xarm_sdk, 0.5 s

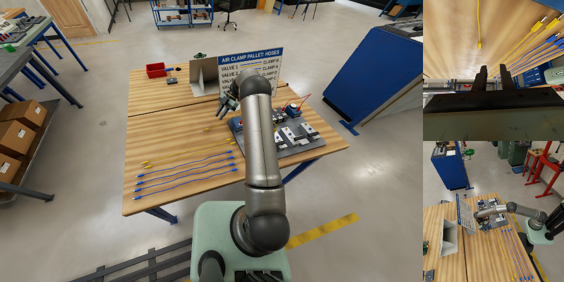R 602 107 117, -43 52 -74, -77 -64 0, 24. Base. Head 0 55. Camera 5 150 713, 58 0 -82, 0 -100 0
arm.set_servo_cartesian([602.1, 106.9, 116.6, 179.9, 42.7, -50.4])
arm.set_gripper_position(189)
base.move(0.0, 0.0, 0.0)
head.move(0.1, 54.9)

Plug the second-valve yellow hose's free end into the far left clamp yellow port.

arm.set_servo_cartesian([594.2, 174.6, 67.0, 179.4, 57.1, -64.1])
base.move(0.0, 0.1, 0.0)
